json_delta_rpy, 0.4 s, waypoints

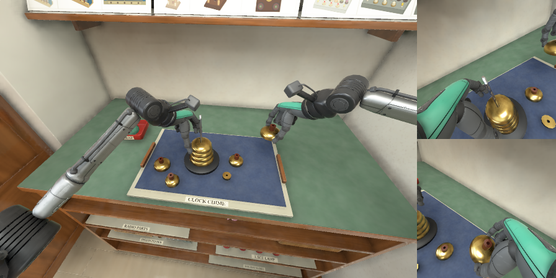R 556 -230 145, 0 28 -96, 100 -1 -1, 38, tips 15 10 124, 15 82 125, 6 45 63, -10 43 56, -22 42 51. L 562 21 117, -8 -28 -96, -97 25 0, 82, tips 15 2 125, 24 -95 126, 6 -94 125, -10 -40 66, -21 -39 59. Base. Camera 163 -5 483, 73 -4 -68, -5 -100 1

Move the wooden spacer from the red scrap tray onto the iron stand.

{"right": {"position": {"x": -0.3, "y": 0.3, "z": 0.6}, "grip": 0.25, "thumb": {"thumb_x": 2.0, "thumb_y": 28.9, "thumb_z": -5.0}, "index": {"index_x": 3.0, "index_y": -29.0, "index_z": -6.0}, "middle": {"middle_x": 0.0, "middle_y": 0.0, "middle_z": -0.1}, "ring": {"ring_x": -0.2, "ring_y": 0.3, "ring_z": -0.2}, "little": {"little_x": 0.5, "little_y": -0.4, "little_z": 0.6}}, "left": {"position": {"x": 36.3, "y": 73.1, "z": 4.2}, "rotation": {"roll": 2.6, "pitch": 0.8, "yaw": 9.9}, "grip": 0.55, "thumb": {"thumb_x": 0.1, "thumb_y": -14.6, "thumb_z": -0.4}, "index": {"index_x": 0.0, "index_y": 14.9, "index_z": 0.0}, "middle": {"middle_x": 0.0, "middle_y": 15.6, "middle_z": 0.0}, "ring": {"ring_x": 0.0, "ring_y": -0.1, "ring_z": 0.1}, "little": {"little_x": 0.2, "little_y": 0.0, "little_z": -0.8}}, "base": {"forward": -0.1, "left": 0.1, "turn_left": 0.0}}
